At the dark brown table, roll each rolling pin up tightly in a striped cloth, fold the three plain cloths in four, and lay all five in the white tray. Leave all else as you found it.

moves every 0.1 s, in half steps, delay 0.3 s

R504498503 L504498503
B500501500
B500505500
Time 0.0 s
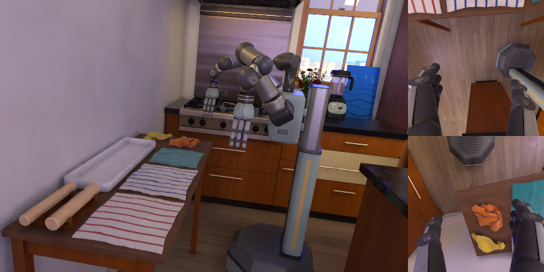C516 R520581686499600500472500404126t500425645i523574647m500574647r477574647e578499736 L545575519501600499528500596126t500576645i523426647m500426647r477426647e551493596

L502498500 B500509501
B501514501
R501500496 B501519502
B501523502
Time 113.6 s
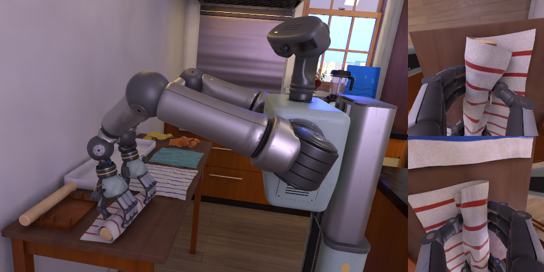C516 R455627485531595492592468477041t500469645i523528647m500528647r477528647e493525525 L446629448531595492408532523042t500534645i523474647m500475647r477474647e476523406

hold
hold
hold
hold
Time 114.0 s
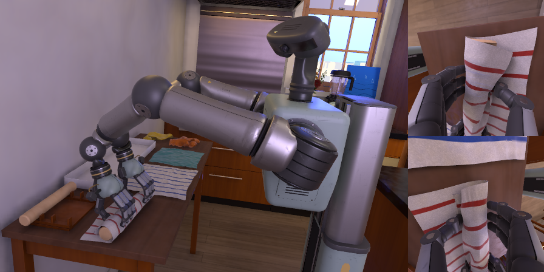C516 R455627485536593490590462477041t500469645i523528647m500528647r477528647e492526521 L446629448536593490410537523042t500534645i523474647m500474647r477474647e477525412

hold
hold
hold
hold
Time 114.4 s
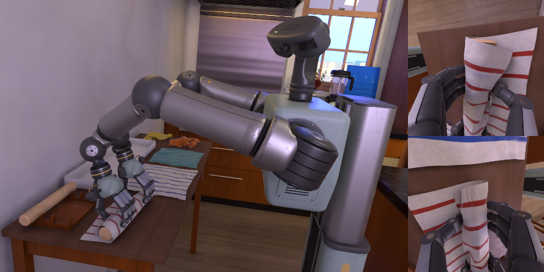C516 R455627485536593491590463477041t500469645i523528647m500528647r477528647e492526521 L446629448536593490410537523042t500534645i523474647m500474647r477474647e477525412

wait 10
R504498499500496502500 L511500495500496500500
R506498499500492502500 L517498494500492502500
R506498497501490504500 L519498494502490502500e492506471
R506496497501490504500 L519498494502490502500e490512468
R506496497500492502500 L519496494500490502500
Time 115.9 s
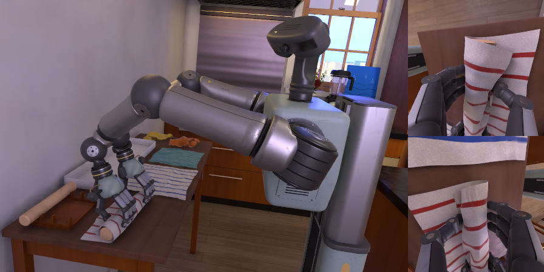C516 R455627485536593492591463480041t500469645i523528647m500528647r477528647e492526521 L447629448535593491409536520042t500534645i523474647m500475647r477474647e476524409

R506496499500492502500 L517496496500492502500
R504498499500494502500 L510496499500496502500
R504498501
hold
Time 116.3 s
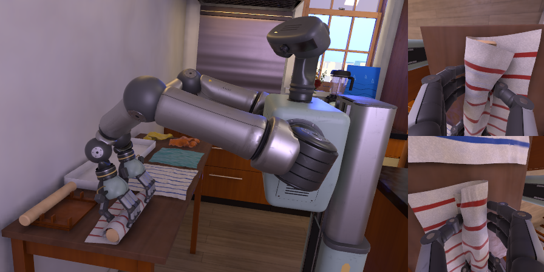C516 R456627484534594495593465486041t500469645i523528647m500527647r477528647e492524521 L451629447534594494407535514042t500534645i523474647m500475647r477474647e474524401

hold
hold
R504500499501500504500 L504500499501500504500
R504502499501500508500 L504500499501500506500
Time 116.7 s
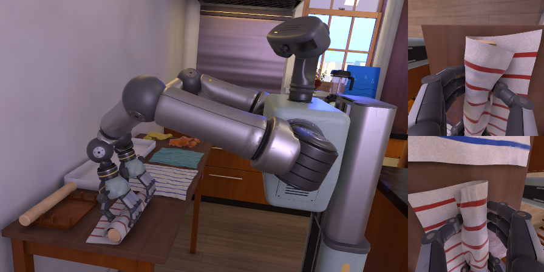C516 R456627485534594495593465487041t500469645i523528647m500527647r477528647e492524521 L451629447534594494407534513042t500534645i523474647m500475647r477474647e474524401

L504498499501500506500
hold
hold
hold
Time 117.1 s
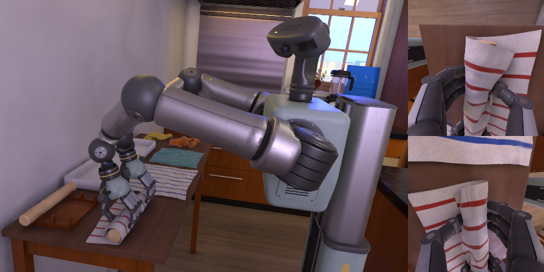C516 R456627484531595495594469487041t500469645i523528647m500527647r477528647e493524523 L451629447530595495406531514042t500534645i523474647m500475647r477474647e474524399

R502500500501500508500t500514496i500492498m500494498 L502498500501500508500i500507498m500507498
R504500501504500517500t500508498i500498499m500499499r500499499 L502498500502500516500t500492499i500501499m500501499r500501499
R504500499503500521500t500496500i500507500m500507500r500507500 L502496500503500521500t500503500i500491500m500490500r500491500
R502498498501500520500t500488500i500512500m500512500r500512500 L502494500503498521500t500509500i500485500m500484500r500485500
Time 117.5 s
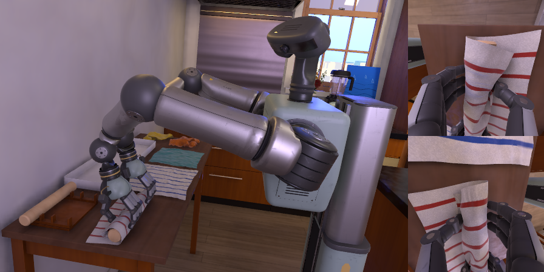C516 R456627484529596496595471486041t500469645i523528647m500528647r477528647e493523524 L451629447528596495405529514042t500534645i523474647m500475647r477474647e474523397

R502498500501500520500t500486500i500512500m500512500r500512500 L502494500504498519500t500511500i500485500m500484500r500485500
R502496500503500521500t500490500i500508500r500508500 L502496500504500519500t500508500i500491500m500490500r500490500
R504494501503500521500i500503500m500504500 L502494498503500521500m500496500r500496500
R504492499504500519500m500501500 L504492497501500520500
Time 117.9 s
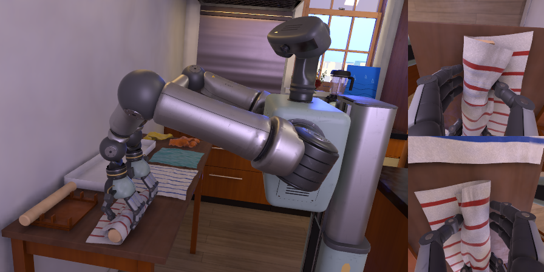C516 R456627484514599498598486486058t500462645i523538647m500537647r477538647e496521531 L451628447514599498402514513060t500539645i523462647m500462647r477462647e475520391

R504486499504500519500 L504484497502500518500
R504478501501500520500e514476514 L504478497504500519500
R506466503501500520500 L504466497503500521500
R506460503504500519500 L505460495504500519500
